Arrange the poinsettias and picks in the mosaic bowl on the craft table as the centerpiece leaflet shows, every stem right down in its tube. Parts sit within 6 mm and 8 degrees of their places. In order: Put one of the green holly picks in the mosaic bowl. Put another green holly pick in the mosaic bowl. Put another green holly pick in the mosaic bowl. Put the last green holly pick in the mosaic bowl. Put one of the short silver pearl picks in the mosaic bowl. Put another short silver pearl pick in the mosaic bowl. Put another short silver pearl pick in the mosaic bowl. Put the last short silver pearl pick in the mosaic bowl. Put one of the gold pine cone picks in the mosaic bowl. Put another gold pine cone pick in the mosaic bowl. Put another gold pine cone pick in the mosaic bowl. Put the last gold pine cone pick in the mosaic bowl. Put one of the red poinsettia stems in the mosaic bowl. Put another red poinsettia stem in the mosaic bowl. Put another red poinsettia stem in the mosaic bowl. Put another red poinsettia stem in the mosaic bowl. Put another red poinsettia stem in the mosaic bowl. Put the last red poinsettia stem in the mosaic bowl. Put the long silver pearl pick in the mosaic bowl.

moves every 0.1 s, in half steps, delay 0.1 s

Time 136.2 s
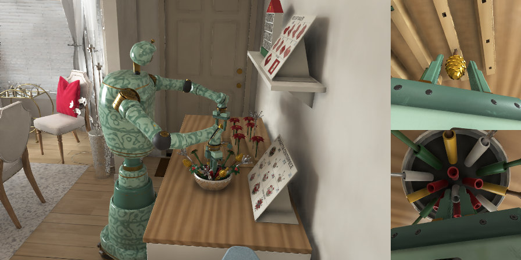C521 R526702624499600498541499409015e464643588 L546694765499600500414499550048e486627803

hold
L498498499500500500481
hold
hold
hold
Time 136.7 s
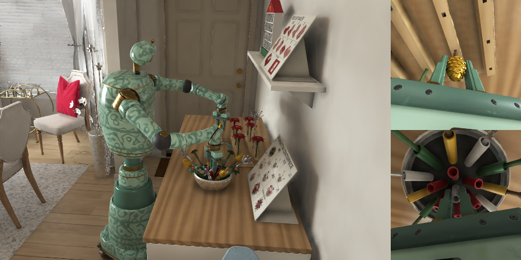C521 R526702624499600498541499409015e464643588 L546694765499600500414499550031e486627803

hold
L500498500500500500497
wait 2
L500480500
L500460500
L500448500e500468507
L500444500
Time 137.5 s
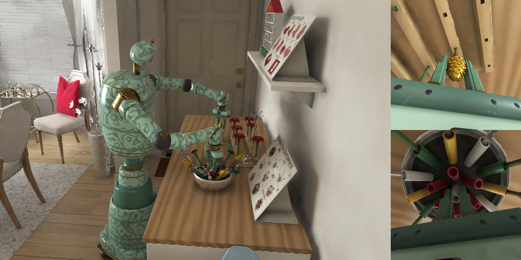C521 R526702624499600498541499409015e464643588 L546688765500600501414499551031e486623803

L499432502
L495426494497502501500
L487442459492508497500
L474468421486512493500
L467496397480516491500
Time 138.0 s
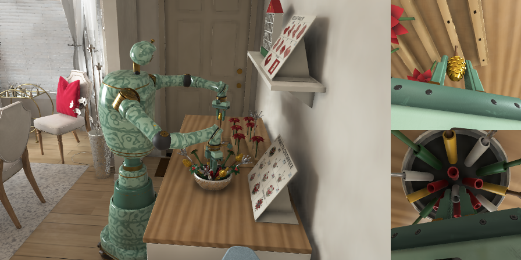C521 R526702624499600498541499409015e464643588 L543673757502600495416505555031e486617805

L462516386478518490500
L460524382476518489500
L459520380475516487500
L459514380475512487500
L459510377472510488500
